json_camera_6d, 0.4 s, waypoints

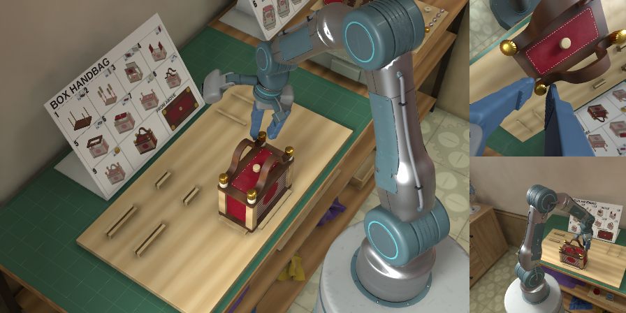R 55 -58 1662, -15 64 75, -98 -3 -17, 25. Camera 1404, 0 -65 -76
{"arm": {"position": [0.055, -0.058, 1.662], "rotation": [0.088, 0.764, -0.639, -0.984, -0.031, -0.173], "gripper": 0.025}}

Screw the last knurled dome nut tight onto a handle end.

{"arm": {"position": [0.061, -0.051, 1.657], "rotation": [0.853, 0.398, -0.336, -0.515, 0.544, -0.662], "gripper": 0.025}}
